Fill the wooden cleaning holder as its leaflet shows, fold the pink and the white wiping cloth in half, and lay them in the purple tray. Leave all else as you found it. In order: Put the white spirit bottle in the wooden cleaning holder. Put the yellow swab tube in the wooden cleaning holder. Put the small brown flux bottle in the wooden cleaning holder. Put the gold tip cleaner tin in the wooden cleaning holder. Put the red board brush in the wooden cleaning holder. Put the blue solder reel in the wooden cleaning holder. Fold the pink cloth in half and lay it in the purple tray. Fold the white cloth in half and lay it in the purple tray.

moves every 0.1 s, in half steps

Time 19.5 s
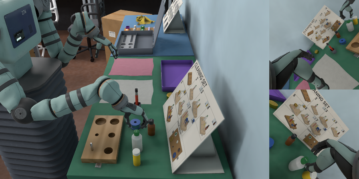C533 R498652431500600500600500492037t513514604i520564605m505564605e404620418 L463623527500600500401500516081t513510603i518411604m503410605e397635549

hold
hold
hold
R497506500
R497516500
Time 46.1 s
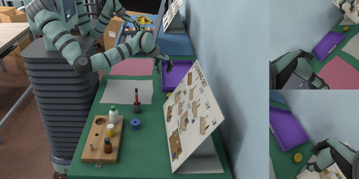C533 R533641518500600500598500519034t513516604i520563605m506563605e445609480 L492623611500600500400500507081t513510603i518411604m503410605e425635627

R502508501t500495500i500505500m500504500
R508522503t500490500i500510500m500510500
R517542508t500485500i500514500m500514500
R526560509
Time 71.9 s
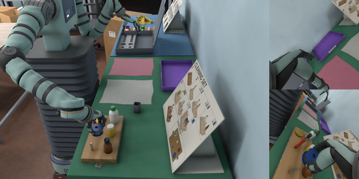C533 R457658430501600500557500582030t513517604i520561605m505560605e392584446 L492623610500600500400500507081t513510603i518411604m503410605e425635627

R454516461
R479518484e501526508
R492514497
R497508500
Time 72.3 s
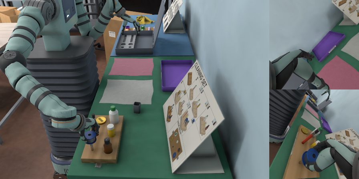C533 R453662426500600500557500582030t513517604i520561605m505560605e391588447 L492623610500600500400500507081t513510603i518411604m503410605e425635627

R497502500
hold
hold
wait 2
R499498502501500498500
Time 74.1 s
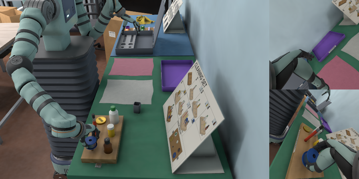C533 R453668426503600503557496582030t511517604i521560605m505559605e394594449 L492623610500600500400500507081t513510603i518411604m503410605e425635627

R499506502
R499506502t502512498i499494499
R499506502
R498506503
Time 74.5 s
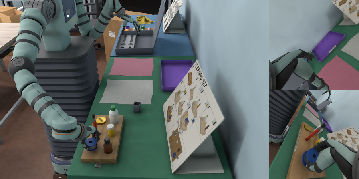C533 R453671425503600503557496582030t512517604i521560605m505559605e396596450 L492623610500600500400500507081t513510603i518411604m503410605e425635627

R498506503
R499506502
R499506502
R499506502
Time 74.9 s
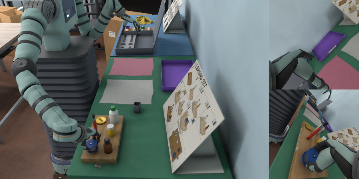C533 R453673426503600503557496582030t512517604i521560605m505559605e397597451 L492623610500600500400500507081t513510603i518411604m503410605e425635627

R499506502
R498506503
R498506503
R499502502
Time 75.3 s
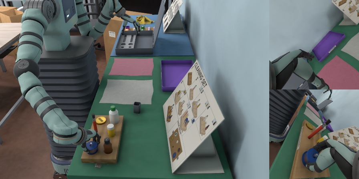C533 R453675426503600503557496582030t512517604i521560605m505559605e399599452 L492623610500600500400500507081t513510603i518411604m503410605e425635627

hold
hold
R499500502
L503498502500502500500
Rt502512498i499493498 L513498502500506497500e514500531
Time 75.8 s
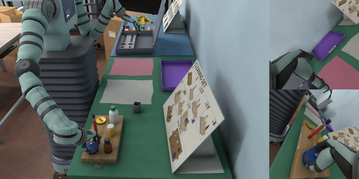C533 R453676425503600503557496582030t512517604i521560605m505559605e399599452 L492623610500600500400500508081t513510603i518411604m503410605e425635627

L523500502500510493500e528498566
L532502507500512493500e539492594
L539502514501514496500e548478613
L539502524500514500500e549462624
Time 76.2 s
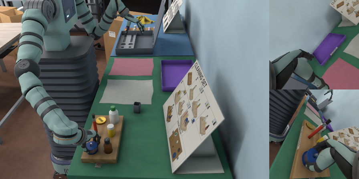C533 R453676425503600503557496582030t512517604i521560605m505559605e399599452 L499623612504600501401504517081t513510603i518411604m503410605e434632646

L536500535499510502500e546448625
L532498541499506504500e541440616
L523494542498502506500e531440596
L518490536496498505500e520450570
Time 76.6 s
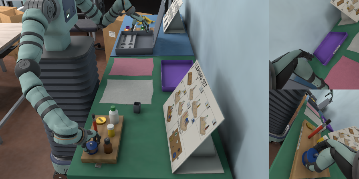C533 R453676426503600503557496582030t513517604i521560605m505559605e399599452 L507624619501600501402500521081t513510603i518411604m503410605e443620670

L509492524498498503500e509468542
Le502486517
hold
hold
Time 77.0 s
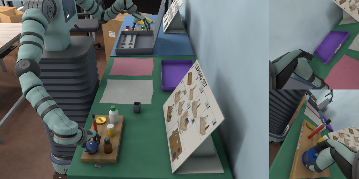C533 R453676426503600503557496582030t513517604i521560605m505559605e399599452 L508623622499600500402499521081t513510603i518411604m503410605e444616676

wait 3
L498496503
L498494503
hold
hold
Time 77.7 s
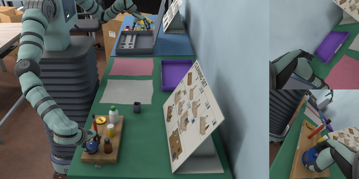C533 R453676426503600503557496582030t513517604i521560605m505559605e399599452 L508623622499600500402499521081t513510603i518411604m503410605e444616676

hold
Rt501507499i499496499m500497499 Lt500495501i500505501m500505500
R499498502t500501500i500499500m500499500 L498496503t500490501i500510501m500511500
Rt500499500i500501500m500501500 Lt500489501i500506501m500512500
Rt500498500i500502500m500502500 L497496500t500494500i500505500m500505500
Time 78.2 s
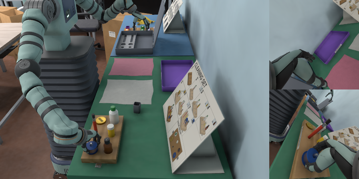C533 R453676426503600503557496582032t513515604i521561605m505560605e399599452 L508622623499600500402499521068t513501605i518419606m503421605e444616676

Rt500498500i500502500m500503500 Lt500499500i500501500
R498494503t500498500i500503500m500503500 Lt500493501i500507501m500502500
R498480503t500493500i500508500m500509500 L498498503t500499500i500501500m500502500
R499460502t500487500i500514500m500514500 L496500505t500494500i500502500
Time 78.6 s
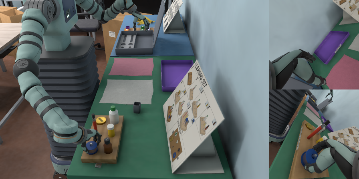C533 R453673426503600503557496582042t513511604i521566605m505566605e398598451 L508622622499600500402499521062t513497605i518423606m504422605e444616676

R503432502500502500500m500513500 L495504506t500486500i500508500m500505500
R514416508500506500500t500493500i499508500 L495506506t500502500i500500499m500501500
R542428521500508500500e492456481 L494506508
R572452534502510501500 L496510509m500498500
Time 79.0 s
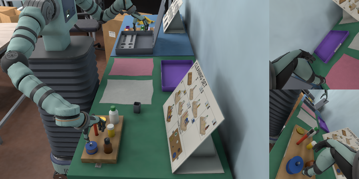C533 R457660427503600502560497580061t513502604i520576605m505576605e392589447 L507624623499600500402499521057t513494605i518425605m504424605e442616677

R585474546502512501500 L496514509i500498500
R584490558500514500500 L494518511
R576496572501514498500 L492518514
R566496582501514498500 L489520514
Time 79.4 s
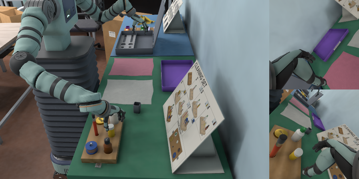C533 R478657442502600503569497573062t513502604i520577605m505577605e399590447 L506629626499600500402499521063t513499605i518423605m504423605e438618678

R553494590498514499500 L488522516
R544496595498516499500 L488524516
R536496599500516500500e511494498 L488524516
R530496603500516500500 L489524514
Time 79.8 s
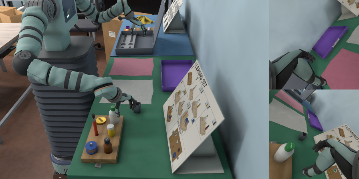C533 R488657462501600501577498564062t513502604i520577605m505577605e402589447 L504635629499600500402499521063t513499605i518423605m504423605e432619680

R524498605501516498500 L489524514
R518498606501518498500 L491524516
R512496607500518500500 L489524514
R508496606502516501500 L488524516
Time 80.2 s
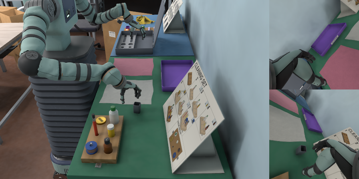C533 R492657485502600501584498554062t513502604i520577605m505577605e407590448 L502640632499600500402499521063t513499605i518423605m504423605e426620681

R505496606502516501500e519548524 L489524514
R505496606500518500500e518566536 L489524514
R504498605500520500500 L489524514
R499498604500520500500 L489524514
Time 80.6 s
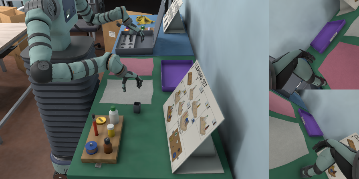C533 R493657509501600501591499542062t513502604i520577605m505577605e411603455 L500646635499600500402499521063t513499605i518423605m504423605e421621683

R496496605500518500500 L489524514
R495496606500518500500 L489524514
R494496605500518500500 L489524514
R492496604500516500500 L488524513
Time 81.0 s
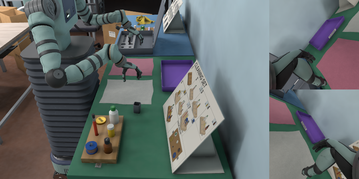C533 R493657532501600500596499529062t513502604i520577605m505577605e417618470 L498652638499600500402499521063t513499605i518423605m504423605e416621684

R491496606500516500500 L488524513
R491498606502516501500 L490522513
R491498606502516501500 L490522513
R491496606500514500500 L489520512
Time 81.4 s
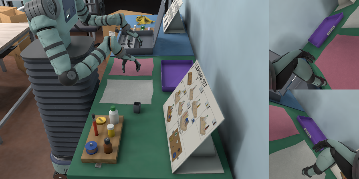C533 R491657555500600501599500517062t513502604i520577605m505577605e422629491 L496658641499600500402499521063t513499605i518423605m504423605e412621685

R492496604499514502500 L490520510
R492498604499514502500e528508593 L491516508
R492498604500512500500e534496581 L492512507
R492502601501512498500e525494584 L494510505
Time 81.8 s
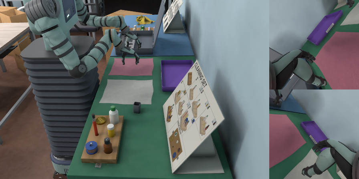C533 R490657579499600500600501507062t513502604i520577605m505577605e428631513 L495662643499600500402499521063t513499605i518423605m504423605e409621685

R491514596500510500500e514494585 L495508504
R492522587500508500500e519488572 L495504504
R492526557501506498500e526484535 L496502502
R496526525503504500500e526486505 L497500500
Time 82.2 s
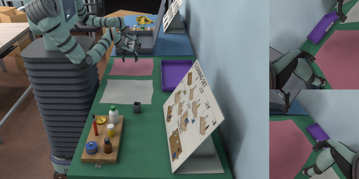C533 R489663595500600499600500500062t513502604i520577605m505577605e433629527 L494664644499600500402499521063t513499605i518423605m504423605e408621685

R499516504e517492498
Re507498498
R497498498500500500500
hold
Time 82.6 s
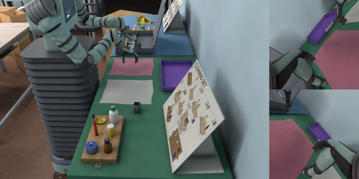C533 R489664595499600500600501500062t513502604i520577605m505577605e435628527 L494664644499600500402499521063t513499605i518423605m504423605e408621685

hold
hold
hold
R498498496 L498496496
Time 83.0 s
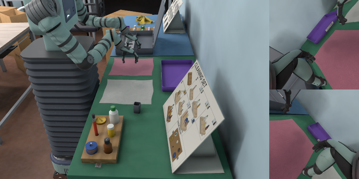C533 R489664595499600500600501500062t513502604i520577605m505577605e435628527 L494664644499600500402499521063t513499605i518423605m504423605e408621685

R498498493 L498496493
hold
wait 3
Lt500502500i499497501m500509499
Lt500507500i497493500m500526487
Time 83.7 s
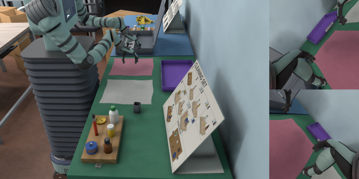C533 R489665594499600500600501500062t513502604i520577605m505577605e434628526 L494664643499600500402499521063t513499605i518422606m504425605e408621685

Lt500510499i496491499m501538468
Lt500510498i496492498m502530462
Lm501515473
Lt500503499m501504488
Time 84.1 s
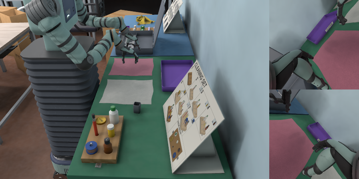C533 R489665594499600500600501500062t513502604i520577605m505577605e434628526 L494664643499600500402499521060t513509604i513412604m505462569e408621685

Lm500502494
Lm500500496
hold
Rt500499500i500501500
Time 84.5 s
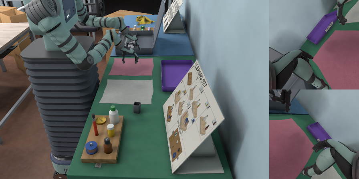C533 R489665594499600500600501500062t513502604i520577605m505577605e434628526 L494664643499600500402499521060t513510603i513412604m505463563e408621685

Rt500497500i499504500m499490498
Rt500493500i496508500m499471486
Rt500490499i494510499m499464470
Rt500491499i494508499m500472464
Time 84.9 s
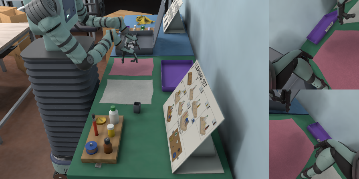C533 R489665594499600500600501500059t513494604i516586605m504545585e434628526 L494664643499600500402499521061t513510603i513412604m505463563e408621685

Rt500494499m501486474
Rm501496485
Rm501499493
hold
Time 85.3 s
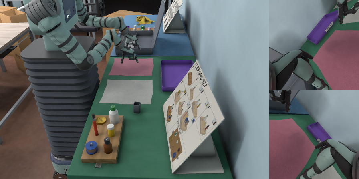C533 R489665594499600500600501500061t512490603i513589604m505537564e434628526 L494664643499600500402499521061t513510603i513412604m505463563e408621685

hold
Rm500499499
R498500499t500508501i500497501 L498500499t500492501i500507501
R498510499t500510501i500492501 L498512499t500491501i500509501
R498526499t500509501i500492501 L498528499t500492501i500508501
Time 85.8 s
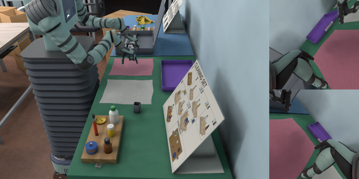C533 R489667595499600500600501500050t513497604i513583605m505536562e434628526 L494666643499600500402499521050t513503604i513419605m505463563e408621685

R498548499t500506500i500494500 L498548499t500494500i500506500
R498560499t500502500i500499500 L498560499503498500500t500495501i500505501m500500499
R498548499t500510501i500491501m500500499e507496498 L498548499t500486501i500514501m500500497
R497526498t500501500i500497500m500501500 L498530496500500500500t500499500i499500500m500501500
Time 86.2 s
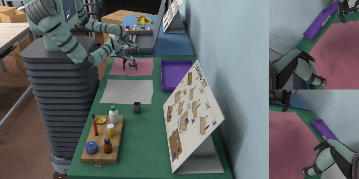C533 R489678595499600500600501500040t513504605i513576606m505536562e435628526 L494678643499600501402499520036t513494605i513429606m505463561e407624681

R498512496 L498514499i500497499m500500501
R498504499m500500501 L498504499
R498500499
R498498499 L498498499
hold
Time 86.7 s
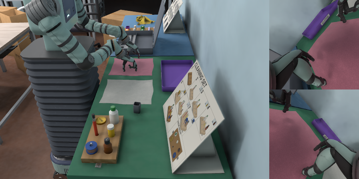C533 R489679595499600500600501500042t513502604i513577605m505537563e435628526 L494680643499600500402499520043t513498605i513423605m505463563e407625681

L498496499
R498498499 L498498499
R500506497 L498506499
R500514497 L497512498
R500514497 L497512498
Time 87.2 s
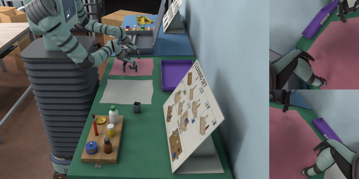C533 R489681594499600500600501500042t513502604i513577605m505537563e435628526 L494681644499600501402499520043t513498605i513423605m505463563e407625680

R498510499 L497510498
R498506499 L498506499
R498504499 L498504499
hold
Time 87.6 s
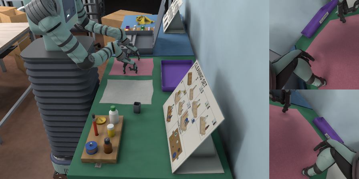C533 R489683594499600500600501500042t513502604i513577605m505537563e435628527 L494683643499600500402499520043t513498605i513423605m505463563e407625680

hold
R498500499
Li500501501
Rt500504500i500495500 Lt500497500i500505501
Rt500510500i500490500 Lt500491500i500511500
Rt500513500i500486500 L498500499500500500500t500489500i500511500
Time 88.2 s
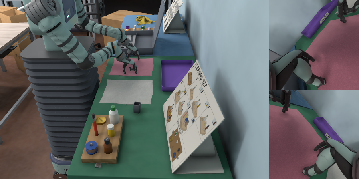C533 R489683595500600500600500500038t512505604i512574605m505537563e435627527 L494683643500600500402499520037t513494605i512426605m505463563e407625680

Rt500512500i500486500 Lt500489500i500511500
R497502498t500510500i500487500 Lt500490500i500512500
Rt501509500i501500500 Lt500491500i500512500
Rt501509500 Lt500491500i500511500
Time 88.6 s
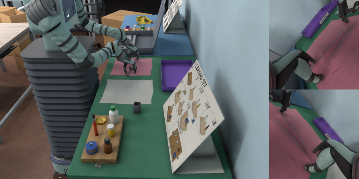C533 R489683595500600500600500500027t512513605i512568605m505537563e435627527 L494683643500600500402500520025t512486605i512434606m505463563e407625680

Rt501506500 Lt501491500i501498500
R500502497500502500500t501508499i501488499m500500498 Lt501490500
Rt502518496i502477496m500500497 Lt501495499i502510499m500500499
Rt502526493i503470492 Lt501486496i502522496m500500497
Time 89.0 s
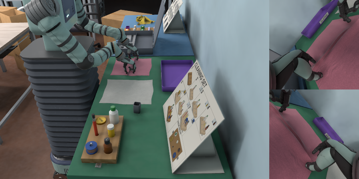C533 R489683595499600500600501499012t513521604i514555604m505537561e435628527 L494683643499600500402499520019t513480605i513435606m505463562e407625680

Rt502525492i503475492m500500497 Lt502477492i503531491
Rt502519493i502484494m500500497 Lt502477491i504529489m500500497
Lt502483493i503518492m500500497
Rt501515495i502488496m500500497 Li502514495
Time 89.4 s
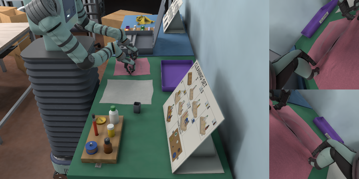C533 R489684595499600500600501499000t514531601i514544601m505537557e435628527 L494684643499600500402499520000t514467601i515455601m505463558e407625679

Rt502516494i503487495 Lm500500497
Rt502517493i503486494m500500497 Lt500485494i500515493
R498500499t502516494i503486495 Lt500485494i495512494m500500498
Rt501511496i502491497m500500498 Lm500500498
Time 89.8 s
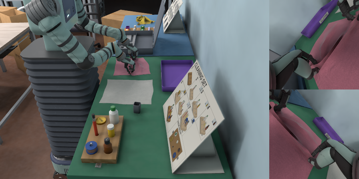C533 R489684595499600500600501499000t513531602i514544603m506537554e435628527 L494684643499600500402499520000t512465601i519456603m505463556e407625679

Rt501507498i501495499m500501498 Lt503488496i498512494m500500498
Rt500505499i500497500 Lt501494498i496507497m500500498
Rt500502500i500499500 L498498499t501498500i494503499m500499498
Rt500501501i500500501 Lt500501501i493500500
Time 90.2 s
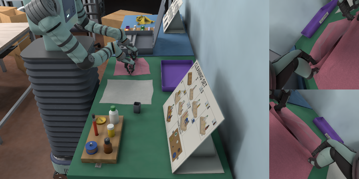C533 R489684595499600500600501499000t513532603i514545604m506538553e435628527 L494684643499600500402499520000t511465601i517455603m505463554e407625679

Rt500500501i500501501m500500502 Lt502502501i497501500
Rt500499501i500501501m500499503 Lt503502501i499500500m500500501
Rm500499504 Lt502502501i500498501m500501502
Rt500501500i500499500m500499504 Lt502500501i500500501m500501503
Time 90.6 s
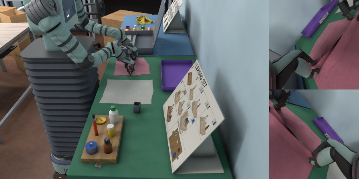C533 R489683595499600500600501499000t513532604i514545604m506537556e435628527 L494684643499600500402499520000t512468603i514455604m505463554e407625679

Rt500505499i500495499m500500502 Lt502496499i501504499
R500500497t501506498i501494498m500501499 L498498499m500499500
Rt501507498i501493498m500500497 L498496499t502495498i501505498m500499498
R500498497 L498494499
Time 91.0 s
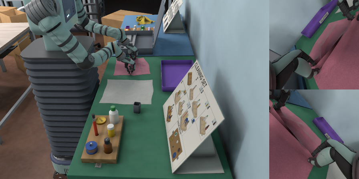C533 R489683595499600500600501499000t513532604i514545605m506537556e435628527 L494683643499600500402499520000t512468603i515456604m505462554e407625680

R497496498m500500498 L498492499t501495499
R497490498i501493497m500501498 L498488499m500500499
R498482499t501508497 L498480499
R498470499 L498470499
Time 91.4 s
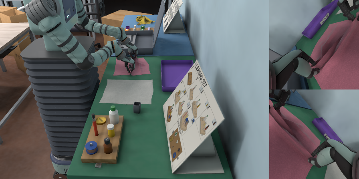C533 R489681595499600500600501499000t513532604i514544605m506538554e435628527 L494681644499600500402499520000t512468603i515455604m505462553e406625680

R498454499m500500499e502498494 L498454499t501495498
R497444498e504498495 L498444499500500497500
R500454497 L498454496
R498472499 L498470496
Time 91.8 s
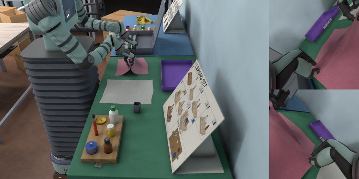C533 R489671594499600500600501499000t513532604i514544604m506538553e435628526 L494671643500600500402500520000t512468603i515455604m505462553e406623683

R498484499 L498482499
R498490499 L500488500
hold
hold
hold
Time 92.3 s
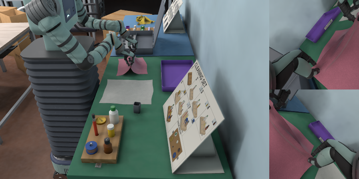C533 R489670595499600500600501499000t513532604i514544604m506538553e435628526 L494670643500600500402500520000t512468603i515455604m505462553e406623683

R498494499 L497496498
R500484497 L500484497
R502468494 L501468496
R503444492 L503444492
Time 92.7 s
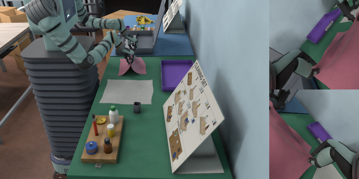C533 R490665594499600500600501499000t513532604i514544604m506538553e435628526 L494665643500600500402500520000t512468603i515455604m505462553e407622684

R506424489e508496503 L507424490
R510414487500498497500e525486496 L510412487
R514410485e526484502 L512410484
R518410479e528482503 L518412479
